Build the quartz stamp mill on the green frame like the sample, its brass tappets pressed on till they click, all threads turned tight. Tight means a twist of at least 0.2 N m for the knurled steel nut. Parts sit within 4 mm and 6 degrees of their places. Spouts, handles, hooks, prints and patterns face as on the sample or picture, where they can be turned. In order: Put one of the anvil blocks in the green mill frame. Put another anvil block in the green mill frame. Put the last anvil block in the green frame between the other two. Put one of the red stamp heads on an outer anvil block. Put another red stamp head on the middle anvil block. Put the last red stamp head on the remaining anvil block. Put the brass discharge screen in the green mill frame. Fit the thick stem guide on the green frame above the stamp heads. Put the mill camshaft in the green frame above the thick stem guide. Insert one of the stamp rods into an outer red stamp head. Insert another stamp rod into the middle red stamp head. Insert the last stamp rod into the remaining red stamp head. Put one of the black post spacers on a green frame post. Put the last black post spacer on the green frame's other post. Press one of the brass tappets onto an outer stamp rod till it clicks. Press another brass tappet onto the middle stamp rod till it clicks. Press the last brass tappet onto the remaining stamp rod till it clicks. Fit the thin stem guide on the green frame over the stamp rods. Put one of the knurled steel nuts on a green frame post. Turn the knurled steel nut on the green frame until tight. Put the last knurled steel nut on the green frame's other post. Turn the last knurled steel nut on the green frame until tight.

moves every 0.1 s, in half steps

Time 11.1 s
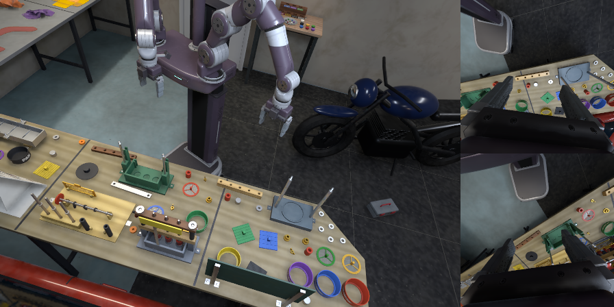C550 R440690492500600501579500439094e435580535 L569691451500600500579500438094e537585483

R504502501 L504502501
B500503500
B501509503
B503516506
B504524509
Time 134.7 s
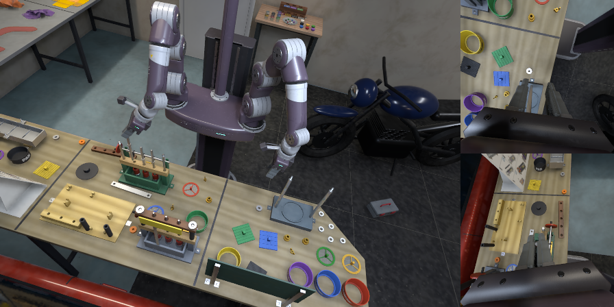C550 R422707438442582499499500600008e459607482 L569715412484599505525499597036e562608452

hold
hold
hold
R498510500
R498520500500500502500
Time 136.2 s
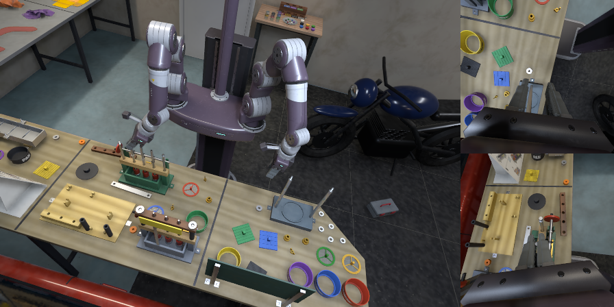C550 R422725438441581500500500600008e458616466 L569715412483599505525500597036e562608452

R494532501501500496500
R494532501
R496528501
hold
hold
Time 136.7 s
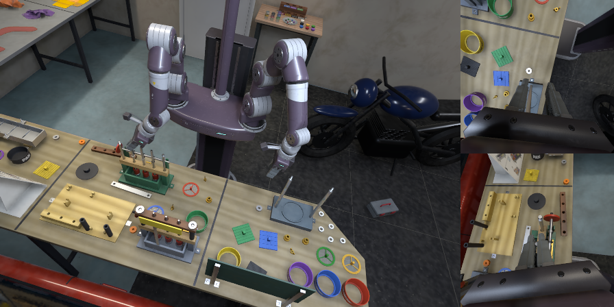C550 R422726438441581500500500600008e458616463 L569715413483598505525500597036e562608452

hold
R498518502
R500510502
R500506502501498496500
R500504502500498498511
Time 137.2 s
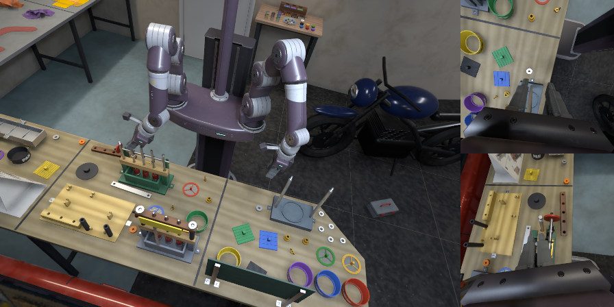C550 R422726438441581499499500600009e458616464 L569715412484599505525499597036e562608452

R500504502500500498500
hold
hold
R500498502
R500480502
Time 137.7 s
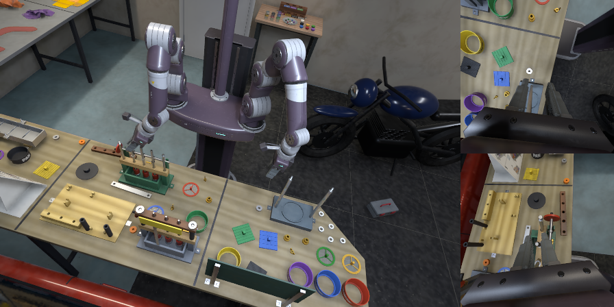C550 R422726438442582500499500600019e458616465 L569715412484599505525499597036e562608452

R500462502
R502462500499506494500
R501472496500514490500
R499484480499522484500
R496496463497526479500
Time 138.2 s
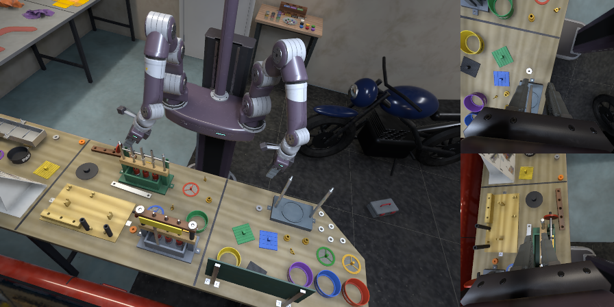C550 R422717435451587505512500599019e457610470 L569715412484599505525500597036e562608452

R495502444498526477500
R495504430496526477500
R494510422494526477500
R492516420492526476500
R492526420490526476500
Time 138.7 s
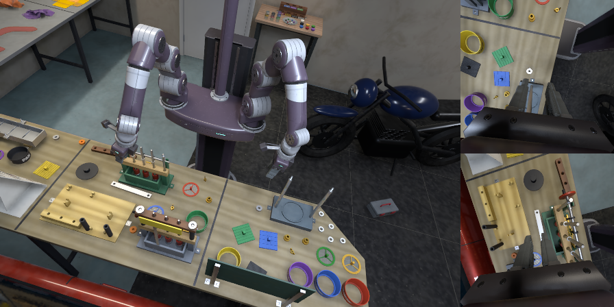C550 R421720414474596511536499593019e450615458 L569715412484599505525500597036e562608452

R492534420488526476500
R490540421485526477500
R490546421485526479500
R490550421485528479500
R490554421485528481500
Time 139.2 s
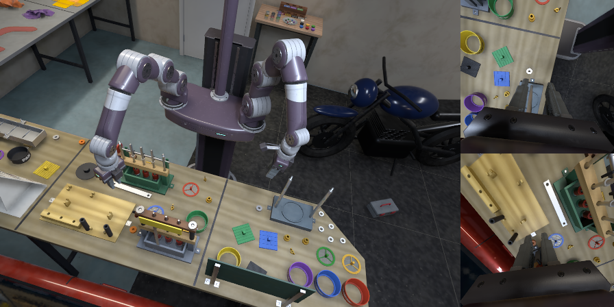C550 R419731392497600503559499581019e440630443 L569715412484599505525500597036e562608452

R490556420484528483500
R487558417484530483520
R487558417482530485500
R488558419482530487500
R487554427481530489500
